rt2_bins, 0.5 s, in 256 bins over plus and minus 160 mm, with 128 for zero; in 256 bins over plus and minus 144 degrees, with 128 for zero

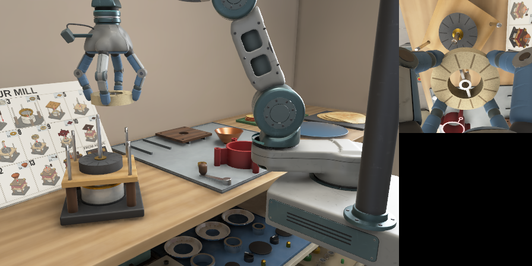R 488 353 266, 0 0 -100, 67 -74 0, 87, tips 0 -53 157, 53 0 157, 0 53 157, -53 0 157. Base. Camera -265 817 397, 68 -69 -26, -71 -70 0

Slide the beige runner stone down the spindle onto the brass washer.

0 116 166 121 128 128 128 140 128 128 128 128 128 128 128 128 128 128 128 128 128 128 128
